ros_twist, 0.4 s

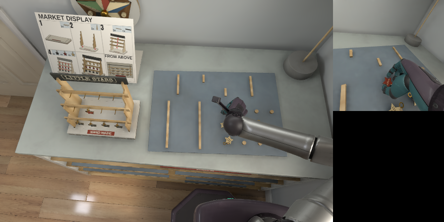R 549 36 30, 23 25 -94, 76 -65 1, 16, tips 15 25 124, 15 69 125, 6 43 74, -10 40 66, -22 39 59. Base. Camera 122 230 988, 38 7 -92, 9 -100 -4

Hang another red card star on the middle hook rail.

twist: {linear: {x: 0.002, y: 0.001, z: -0.004}, angular: {x: 0.00, y: 0.00, z: 0.00}}
gripper: {position: 0.015}
thumb: {thumb_x: 0.001, thumb_y: 0.006, thumb_z: 0.000}
index: {index_x: 0.002, index_y: -0.006, index_z: 0.002}
middle: {middle_x: 0.000, middle_y: 0.000, middle_z: 0.000}
ring: {ring_x: 0.000, ring_y: 0.000, ring_z: 0.000}
little: {little_x: 0.000, little_y: 0.000, little_z: 0.000}
cmd_vel: {linear: {x: 0.000, y: 0.000}, angular: {z: 0.000}}
